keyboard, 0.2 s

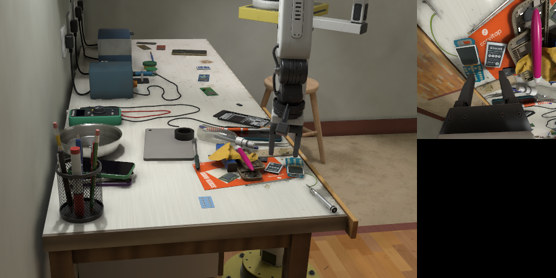R 184 482 1114, -1 100 6, -99 -2 12, 44. Camera 520, 1 38 92, 100 -3 0

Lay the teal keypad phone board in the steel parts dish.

> d16 f5 s29 k2
